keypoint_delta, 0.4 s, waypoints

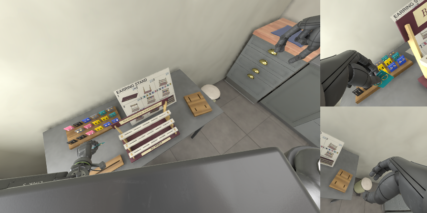R 352 205 294, 0 100 0, -14 0 99, 36, tips 13 15 104, 20 63 105, 5 63 105, -9 34 56, -18 32 50. L -323 611 133, -2 93 37, 44 34 -83, 0, tips 13 -34 105, 20 -46 105, 6 -44 106, -9 -35 48, -18 -35 43. Base. Camera 1575, 0 86 51, 100 0 0

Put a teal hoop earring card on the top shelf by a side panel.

R500500500501500495500500504t500499500i500501500m500500500r500500500l500500499 L605483511513502489514504490t501491497i500504498m499505498r500500500l500500500 B500500500
